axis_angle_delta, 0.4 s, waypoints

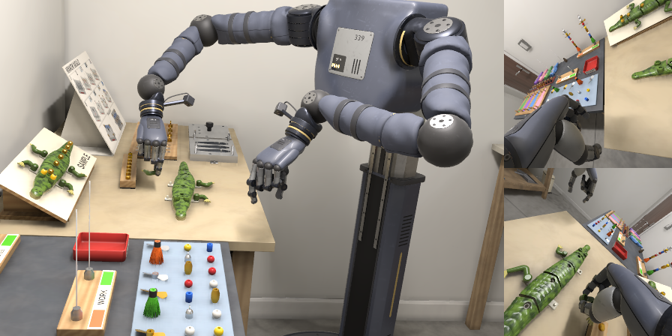R 489 -277 57, 0 0 -100, 38 93 0, 3, tips 15 33 124, 16 58 126, 7 45 63, -10 42 56, -22 41 51. L 420 99 103, 0 0 -100, -100 0 0, 34, tips 15 -13 124, 15 -80 125, 6 -43 74, -10 -41 66, -21 -39 60. Base. Camera 1177 1020 527, -58 -76 -29, -81 59 9

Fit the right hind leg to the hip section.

right position: -3.9 -0.6 -0.4; rotation: 0.00 0.00 -1.00 1.5; gripper: 0.0; thumb: 0.1 1.1 -0.3; index: 0.1 -1.0 -0.3; middle: 0.0 0.0 0.0; ring: 0.0 0.2 -0.1; little: 0.0 0.1 0.0
left position: 0.0 0.0 0.0; rotation: -0.02 -0.24 -0.97 0.3; gripper: 3.5; thumb: 0.0 0.0 0.0; index: 0.0 0.0 0.0; middle: 0.0 -0.1 -0.1; ring: 0.0 0.0 -0.1; little: 0.0 0.0 -0.1
base: 0.0 0.0 0.0
